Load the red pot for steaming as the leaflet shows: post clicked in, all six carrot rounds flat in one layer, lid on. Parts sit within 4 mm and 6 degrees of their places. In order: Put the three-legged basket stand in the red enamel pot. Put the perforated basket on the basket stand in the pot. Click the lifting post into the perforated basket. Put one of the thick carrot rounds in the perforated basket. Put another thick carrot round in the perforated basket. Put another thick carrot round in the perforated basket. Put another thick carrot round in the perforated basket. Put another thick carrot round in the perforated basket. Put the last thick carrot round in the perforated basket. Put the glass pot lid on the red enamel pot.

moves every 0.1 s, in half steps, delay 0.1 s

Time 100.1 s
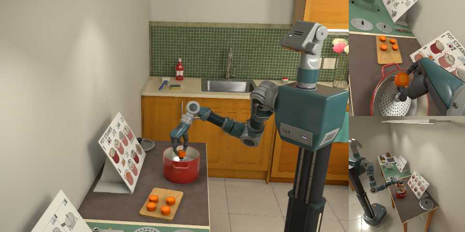C521 R512694640507599492420501440021t515522625i515572625m507545563r490543556l478542551e601670640

R502558500
R501560498
R500548498
R500534498
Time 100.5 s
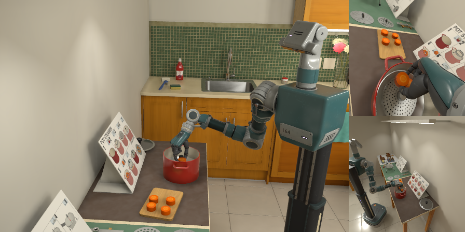C521 R512706640507599492420501440021t515522625i515572625m507545563r490543556l478542551e602672637

R501518498
R501506498
hold
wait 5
R501504498
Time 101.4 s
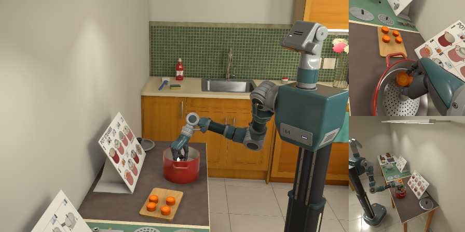C521 R512707640507599493420501440021t515522625i515572625m507545563r490543556l478542551e603672636

R502510500
R500518500
R500524498
R498526499
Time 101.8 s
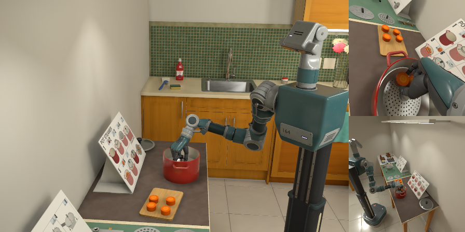C521 R512711641507599493420501440021t515522625i515572625m507545563r490543556l478542551e603673635

R498522499
R498516499
R500510498
hold
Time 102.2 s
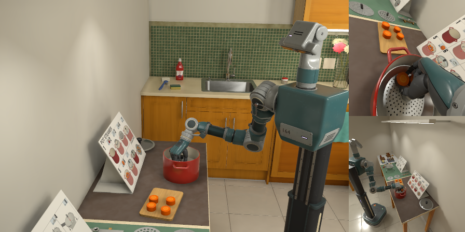C521 R512715641507599493420501440021t515522625i515572625m507545563r490543556l478542551e602673635

hold
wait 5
Rt500506499i500494499
Rt501500500i500499500
Rt500499500i500501500
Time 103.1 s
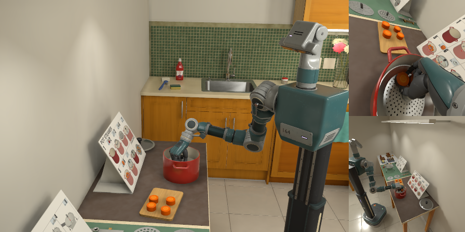C521 R512715641507599493420501440022t515521625i515573625m507545563r490543556l478542551e602673634

Rt500498500i500502500
Rt500498500
Rt500497500i500503500
Rt500497500i500503500
Rt500497500i500502500m500499505r500498503l500498504
Rm500499506r500498506l500499503
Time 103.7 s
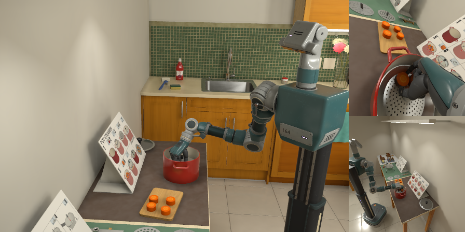C521 R512715641507599493420501440029t515517625i515577625m507545564r490542557l478541551e602673634

Rm499500507r500500505l501498506
R500494498m499500506r500500503l501500503
R501486498m500500505r500500502l500500503
R501470498r500500502l500500502e493498504
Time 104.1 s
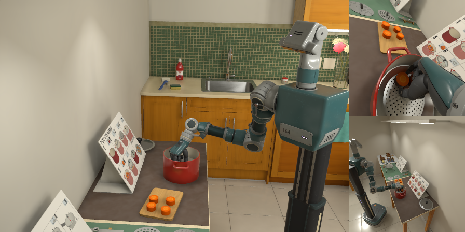C521 R512713641507599493420501440029t515516625i515577625m506544573r490541562l478540557e602673635

R500452498m500500502r500500502
R500438498r500500502
R501432498l500500501
R501434496r500499501
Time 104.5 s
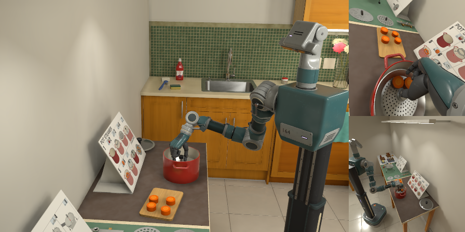C521 R512702641507600493420501440029t515516625i515577625m506544574r490541564l478540558e601671637

R500444492500498500500r500499501
R497456480500494500500r500499501l501499501
R492470463500490498500
R488482447500482498500
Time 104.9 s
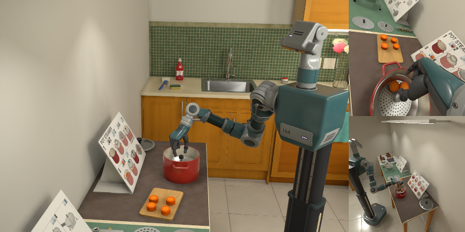C521 R510692635508599493423502436029t515516625i515577625m506544574r490540566l479539560e599669640

R486490438500474500500
R485494432500466500500
R484496430500464500500
R486500431500464500500
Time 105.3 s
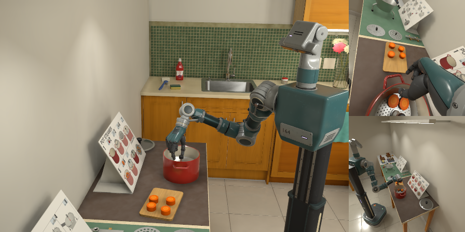C521 R507691621509599496441502419029t515516625i515577625m506544574r490540566l479539560e592668641

R486502431500462500500
R486504431500462500500
R486506431500464500500e448498491
R487508433498464500500
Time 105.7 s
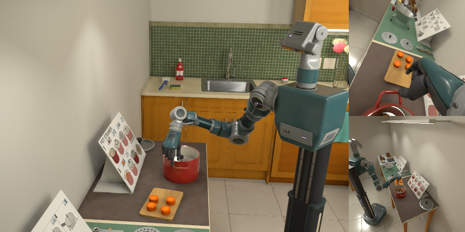C521 R503692607510599499466502406029t515516625i515577625m506544574r490540566l479539560e582667641

R487510433498464500500
R487514433500464500500
R487520435500464500500
R488526439500464500500
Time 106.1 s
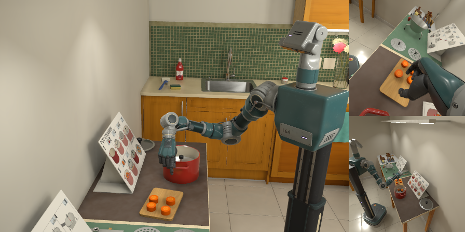C521 R500695595510599501490502401029t515516625i515577625m506544574r490540566l479539560e570666638

R489530441500464500500
R492538446498464500500
R494548454498466500500
R497556466500472500500
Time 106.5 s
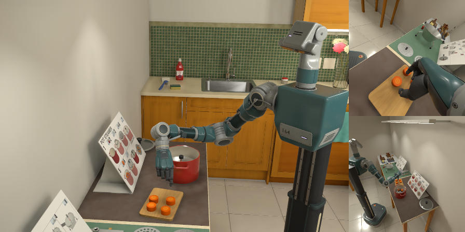C521 R498704583510599504517502401029t515516625i515577625m506544574r490540566l479539560e560666633

R499556480500482500500
R502548491499492502500
R503534497499498502500
R504518499
